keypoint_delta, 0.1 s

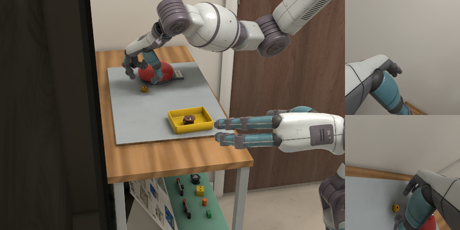R -91 625 1299, 7 99 12, -87 1 49, 39, tips 23 18 145, 22 102 152, 9 55 93. L 148 442 725, -63 33 70, 77 16 61, 119, tips 21 13 152, 30 -130 154, 6 -130 154. Base. Camera 684, 0 51 86, 100 0 0

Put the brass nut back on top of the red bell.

R500502500492500505508500495t501506489i502491484m500500500 L500500500 B500500500
